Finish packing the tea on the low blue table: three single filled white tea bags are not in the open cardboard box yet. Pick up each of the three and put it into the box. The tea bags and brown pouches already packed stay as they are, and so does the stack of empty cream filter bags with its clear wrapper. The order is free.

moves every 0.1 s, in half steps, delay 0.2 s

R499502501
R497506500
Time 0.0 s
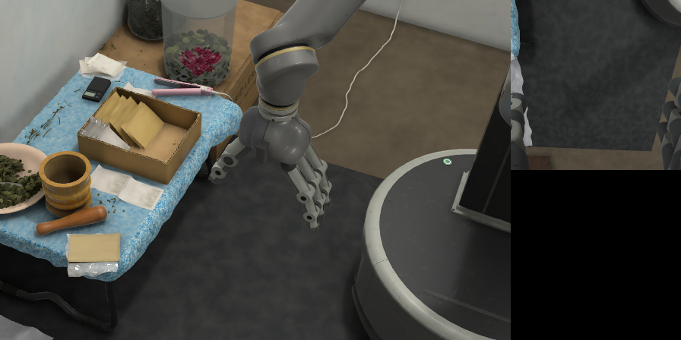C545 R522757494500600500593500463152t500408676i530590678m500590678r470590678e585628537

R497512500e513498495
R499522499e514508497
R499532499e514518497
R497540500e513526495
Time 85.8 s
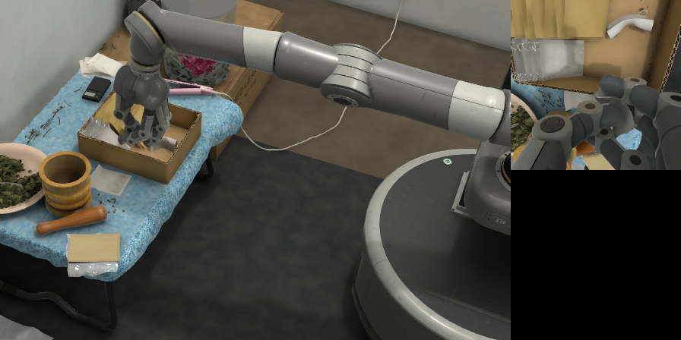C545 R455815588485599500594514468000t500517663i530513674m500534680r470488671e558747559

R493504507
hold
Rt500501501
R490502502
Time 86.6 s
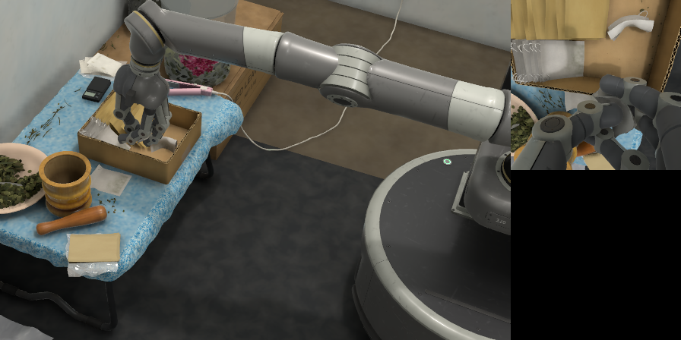C545 R455815589485599500594514468000t500517663i530513674m500534680r470488671e558748560

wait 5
R492504503t500501500
hold
R492502503
hold
R493504507
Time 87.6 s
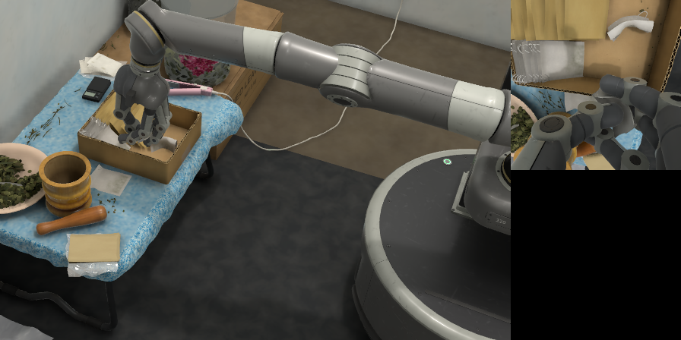C545 R455815589485599500594514468000t500517663i530513674m500534680r470488671e558748560

R495506512501498499500
R496508516503498497500
R498512520503498497500
R500514524506498497500
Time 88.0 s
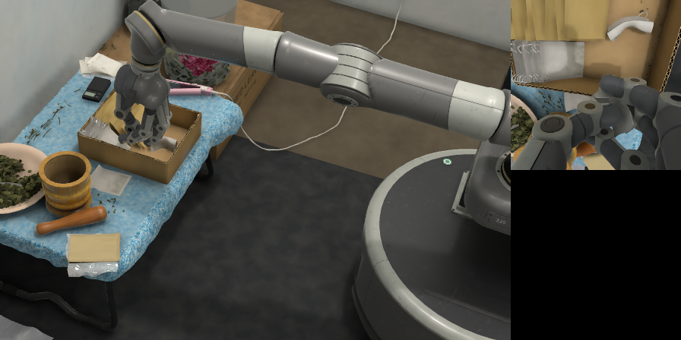C545 R455815589485599500594514468000t500516663i530513674m500534680r470488671e558747560

R502516527
R503518530504498498500
R503520530503498497500
hold
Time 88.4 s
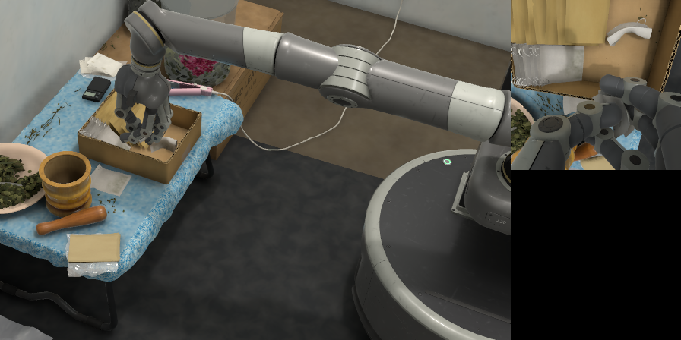C545 R456816590486599502594514469000t500516663i530513674m500533680r470488671e558748560

hold
R498518520504500498500
R496516519t500506498
hold
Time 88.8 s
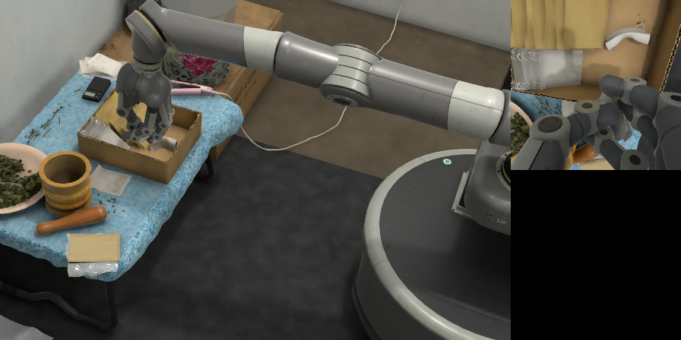C545 R457816592487599502595513470000t500513665i530513674m500531679r470487671e558748561

hold
hold
R496514507t500505496
R494512503
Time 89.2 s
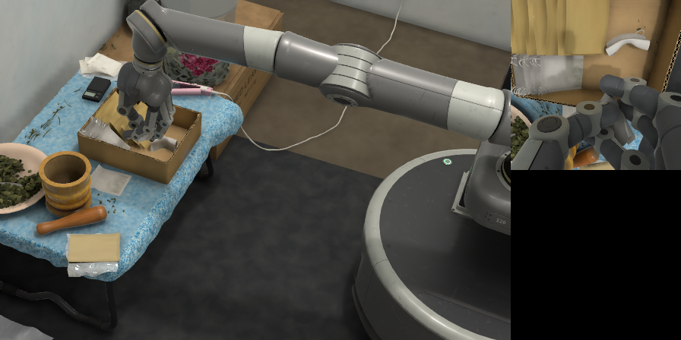C545 R457816594487599503594513470000t500514666i530513674m500533680r470488671e558748561

hold
hold
hold
hold
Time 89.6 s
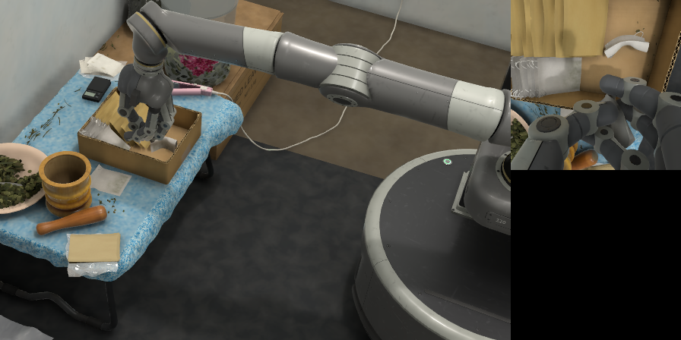C545 R457818594487599504595513470000t500512666i530513674m500531679r470488671e558748561

R493504505
hold
hold
R492502503t500506497
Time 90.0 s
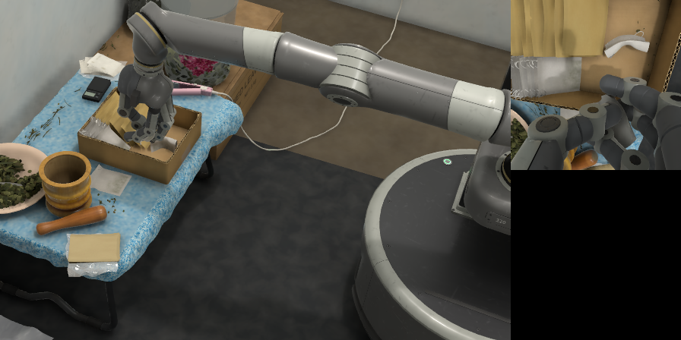C545 R457818594487599504595513470000t500515665i530513674m500532680r470488671e558747560

hold
R492504503t500507496
hold
hold
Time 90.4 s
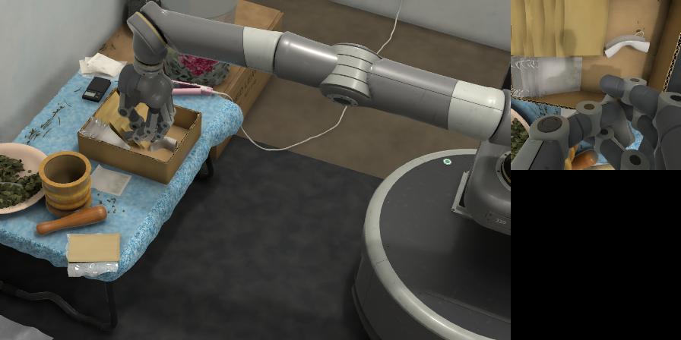C545 R457817594487599504595513470000t500515666i530513674m500532680r470488671e558747560

hold
hold
hold
hold
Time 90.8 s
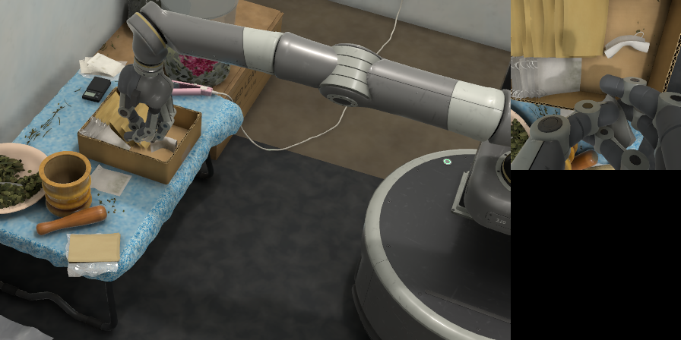C545 R457818594487599504595513470000t500513666i530513674m500532679r470488671e558748561

hold
hold
hold
R492504506
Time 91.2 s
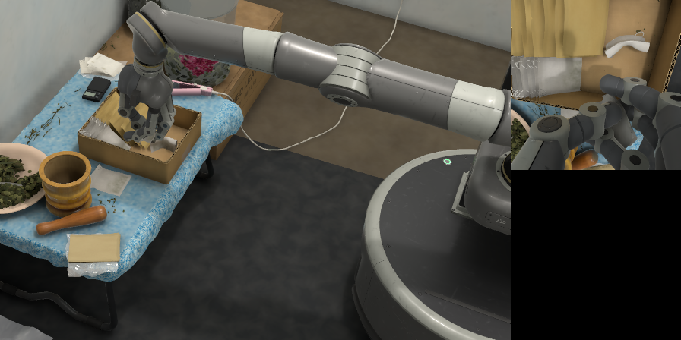C545 R457818594487599504595513470000t500516665i530513674m500533680r470488671e558748561

R493504510
R495506514
R495508517500502500500
R496510519
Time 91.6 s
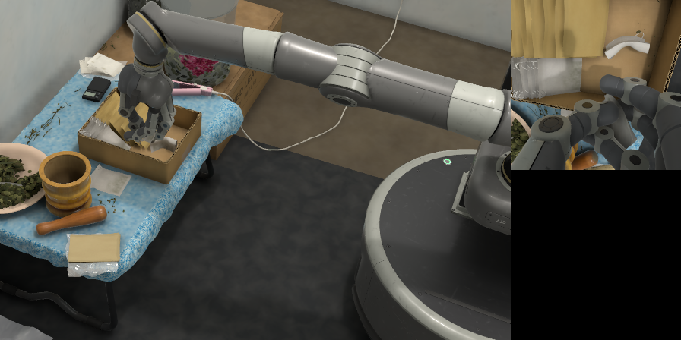C545 R457818594487599504595513470000t500513666i530513674m500532679r470488671e558748561

R497512521
R498512523
R498514523
R500514524501502499500
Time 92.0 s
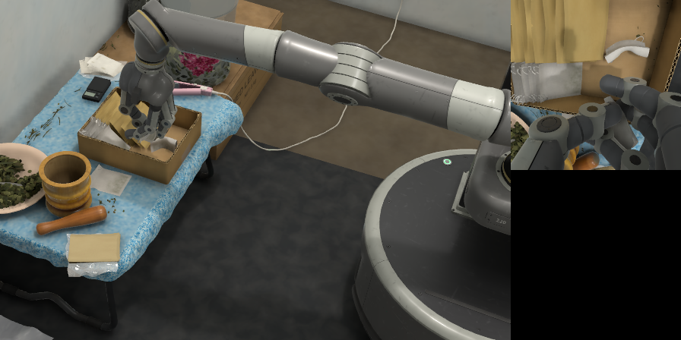C545 R457818596487599503594514469000t500515665i530513674m500533680r470488671e558748562

R498514526
hold
hold
hold
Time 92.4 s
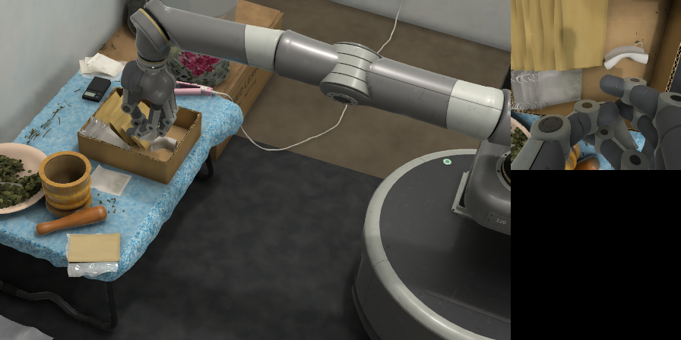C545 R458819598487599503594513468000t500513666i530513674m500532679r470488671e558749564

hold
R492502503
Rt500505497r500501500
R493496507t500493504i500506502m500486496r500513504
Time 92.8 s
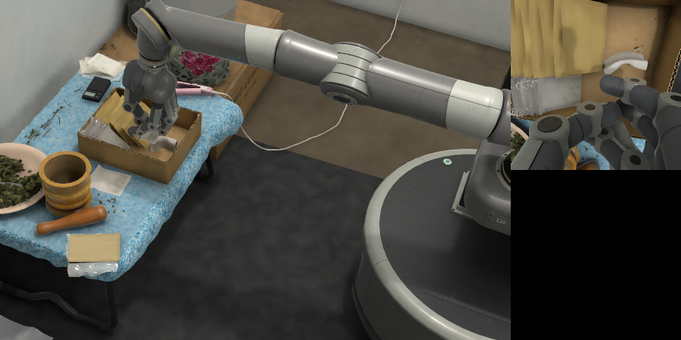C545 R459820600487599504594513468000t500514666i530513674m500532679r470488671e558750564

R498490511t500469509i500517504m500498498r500527506
R499476513500500497500t500453509i500524504m500506498r500541506
R499464507t500454506i500521503m500511500r500537505
R499458501t500470502r500534503
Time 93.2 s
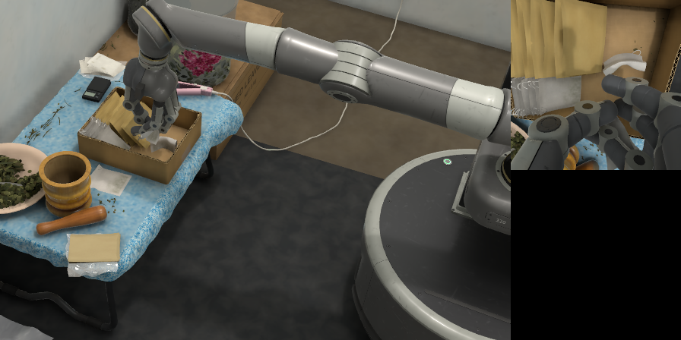C545 R459818601487599504594513469000t500507670i530518675m500528678r470496673e559748564

R495450490499500499500t500482500r500532501
R495456473498500496500m500501500r500520500
R493472458498500493500r500505500
R491488448498500493500r500495501
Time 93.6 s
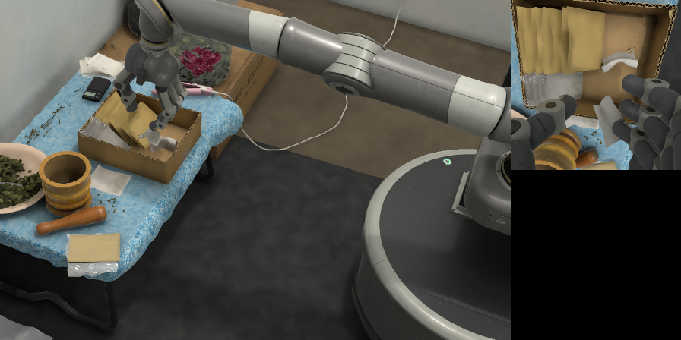C545 R461808601488599503594512468052t500464677i530538678m500538678r470536678e559744565

R492500449497500494500
R490502452497500494500r500495500
R490502464
R491504481
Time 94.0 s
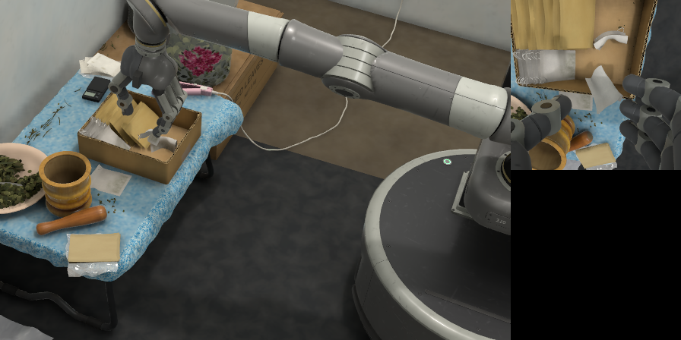C545 R461804590492600502594508468056t500460676i530538678m500538678r470541678e558742560

hold
hold
hold
hold
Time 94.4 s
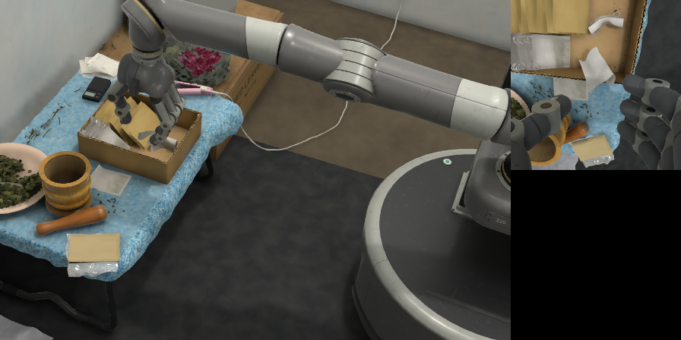C545 R461804584494600501595506468056t500459676i530538678m500538678r470539678e558742557

hold
hold
hold
hold
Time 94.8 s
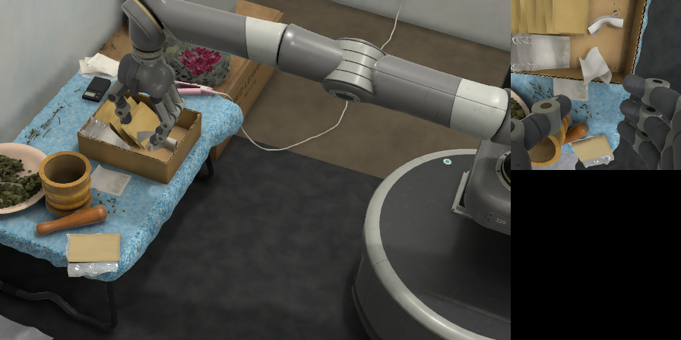C545 R461804584494600501595506468056t500459676i530538678m500538678r470539678e558742557

hold
hold
hold
hold
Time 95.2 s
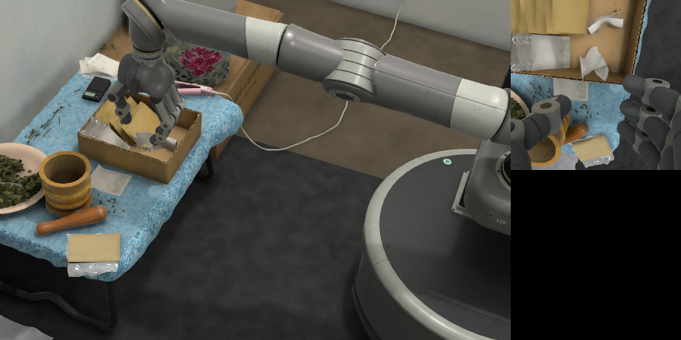C545 R461804584494600501595506468056t500459676i530538678m500538678r470539678e558742557

hold
hold
hold
hold
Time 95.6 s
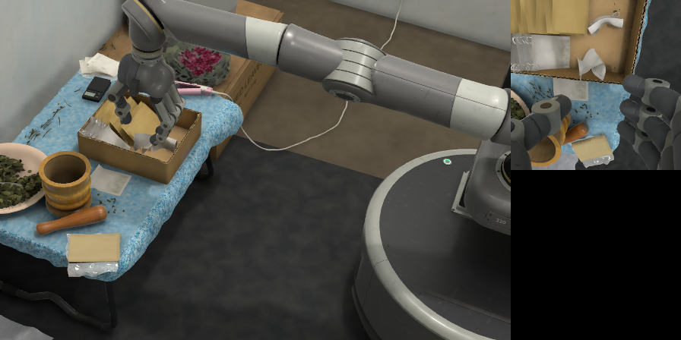C545 R461804584494600501595506468056t500459676i530538678m500538678r470539678e558742557

hold
hold
hold
hold
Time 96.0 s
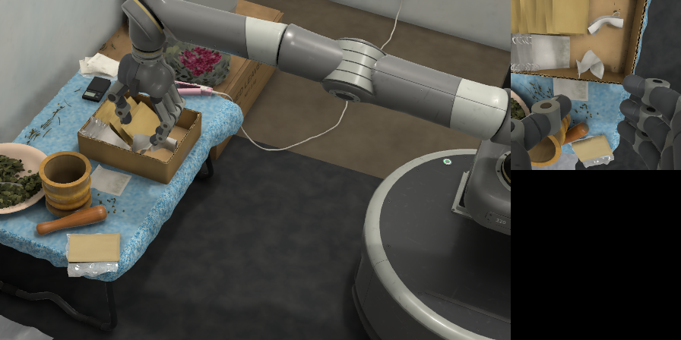C545 R461804584494600501595506468056t500459676i530538678m500538678r470539678e558742557

hold
hold
hold
hold
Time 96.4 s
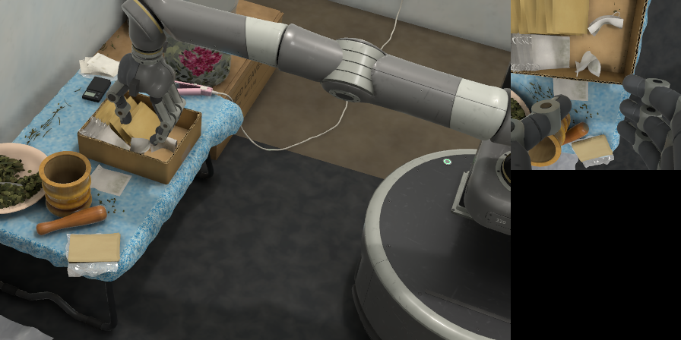C545 R461804584494600501595506468056t500459676i530538678m500538678r470539678e558742557

hold
hold
hold
hold
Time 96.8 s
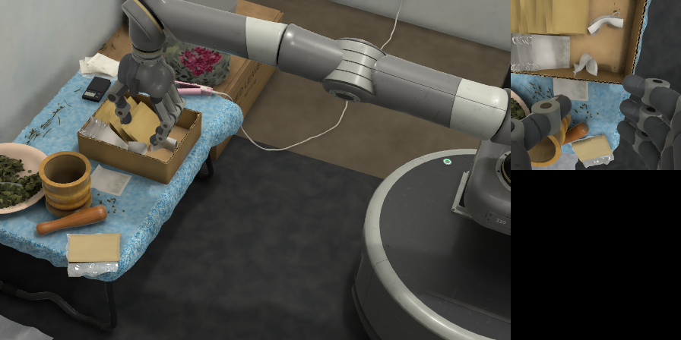C545 R461804584494600501595506468056t500459676i530538678m500538678r470539678e558742557

hold
hold
hold
hold
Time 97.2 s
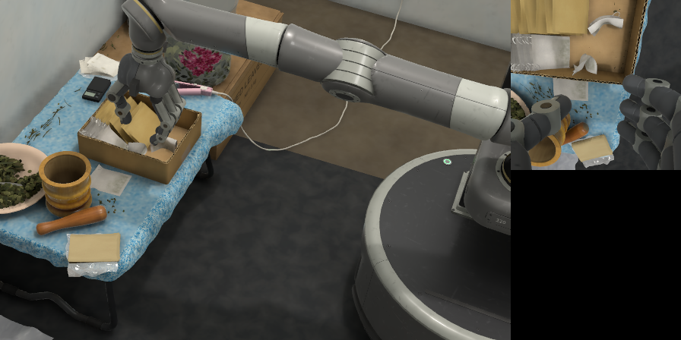C545 R461804584494600501595506468056t500459676i530538678m500538678r470539678e558742557

hold
hold
hold
hold
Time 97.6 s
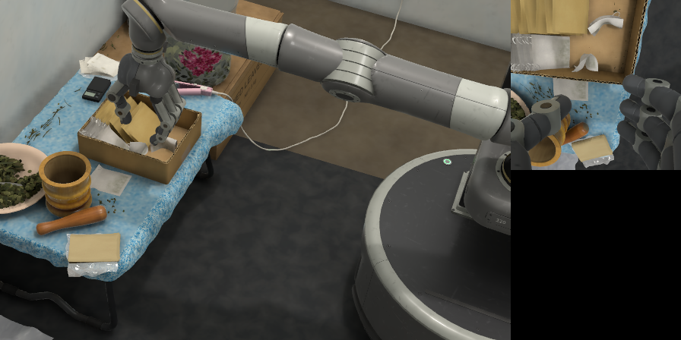C545 R461804584494600501595506468056t500459676i530538678m500538678r470539678e558742557

hold
hold
hold
hold
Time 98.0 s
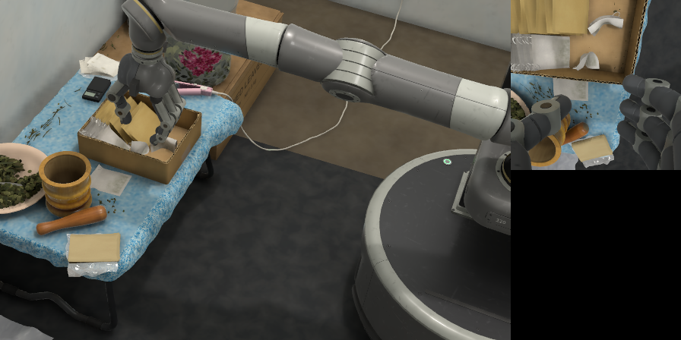C545 R461804584494600501595506468056t500459676i530538678m500538678r470539678e558742557

hold
hold
hold
hold
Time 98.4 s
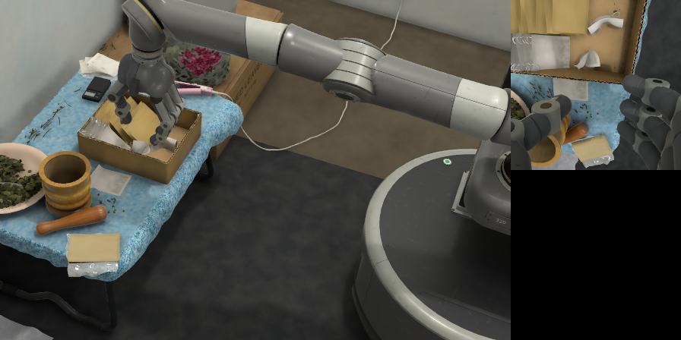C545 R461804584494600501595506468056t500459676i530538678m500538678r470539678e558742557

hold
hold
hold
hold
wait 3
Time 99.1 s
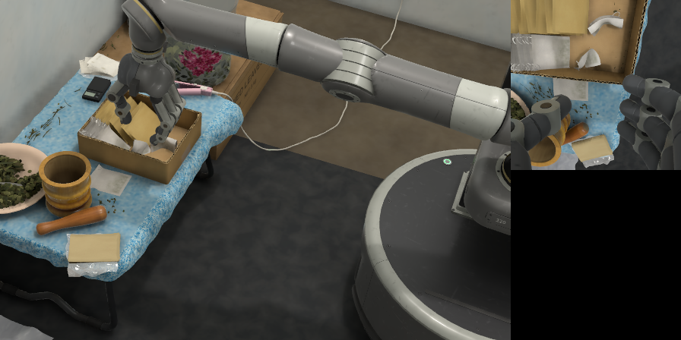C545 R461804584494600501595506468056t500459676i530538678m500538678r470539678e558742557

hold
hold
hold
R492506488500500497500t500494500i500506500m500506500r500505500
R493508472498500496500t500486500i500514500m500514500r500514500
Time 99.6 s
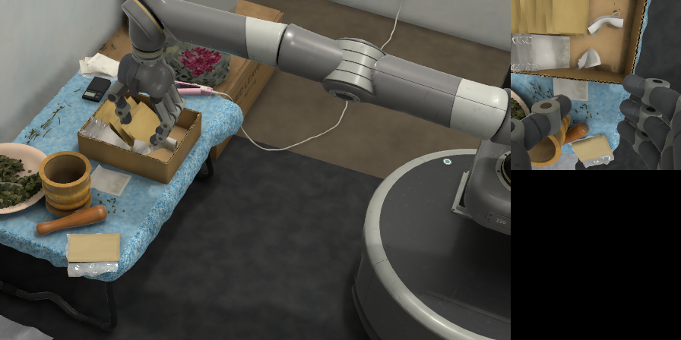C545 R461804584494600501595506468056t500459676i530538678m500538678r470539678e558742557

R493516455498500493500t500478500i500522500m500522500r500522500
R495526446498500493500t500478500i500522500m500521500r500522500
R494546456498500493500
R493554472
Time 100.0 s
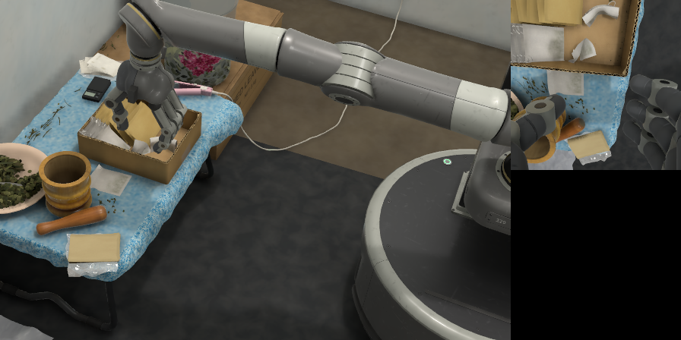C545 R461805578497600500595503468078t500449676i530550679m500550678r470550678e557744555

R493554490500500497500
R491534495
R492520500m500501500
hold
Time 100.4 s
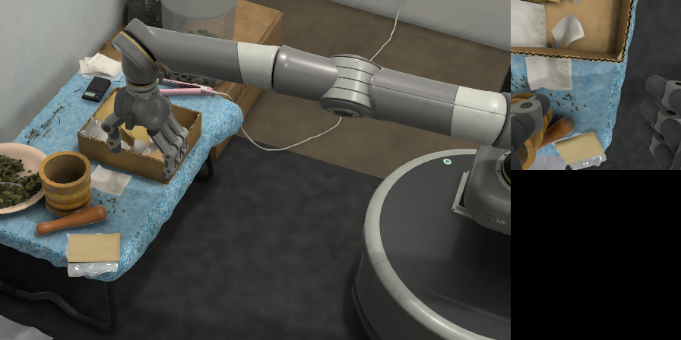C545 R462815571500600500595500468106t500434676i530564678m500564678r470564678e556746550

hold
hold
R493526502
R493550502
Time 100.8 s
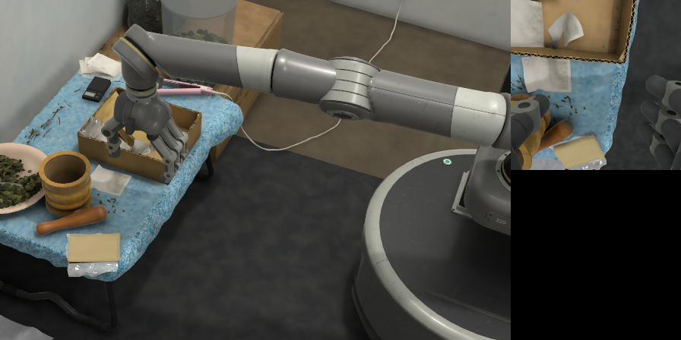C545 R462818571500600500595500468107t500434676i530565678m500564678r470564678e556747550

R493570502
R492574503
R492570503
R492556503
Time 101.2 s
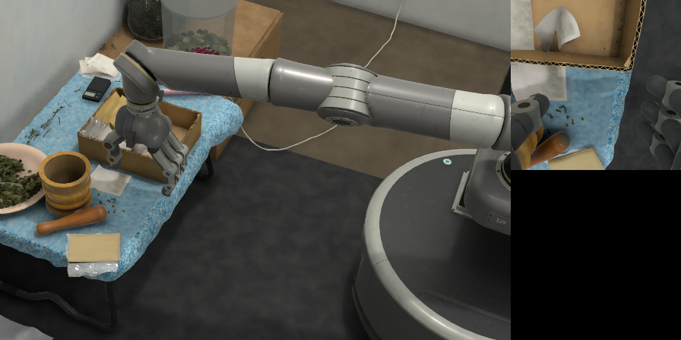C545 R462828571500600500595500468107t500434676i530565678m500564678r470564678e556750549

R490536502
R492524503
hold
hold
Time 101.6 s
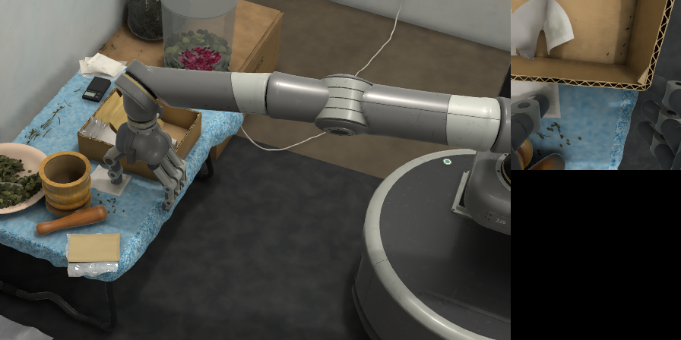C545 R462839571500600500595500468107t500434676i530565678m500564678r470564678e555757550

R492502500
hold
hold
hold
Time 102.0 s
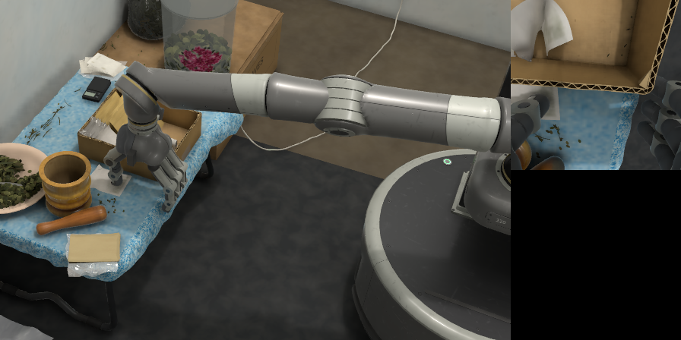C545 R462839571500600500595500468107t500434676i530565678m500564678r470564678e555758550

R493506502
R493508502
hold
hold
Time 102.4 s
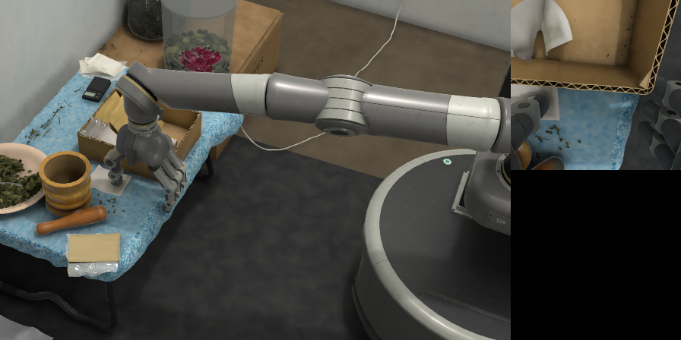C545 R462840571500600500595500468107t500434676i530565678m500564678r470564678e555758550

hold
hold
hold
hold
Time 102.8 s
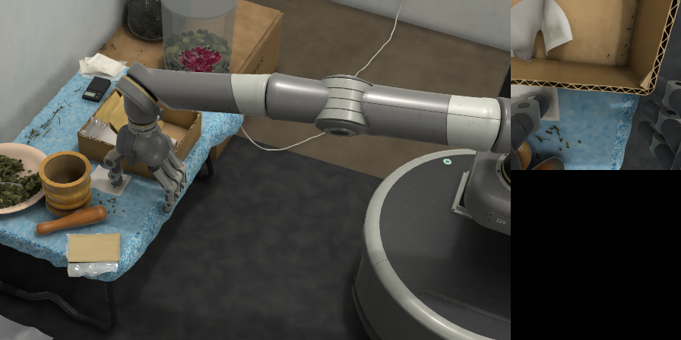C545 R462840571500600500595500468107t500434676i530565678m500564678r470564678e555757550

hold
Rt500499499
hold
hold
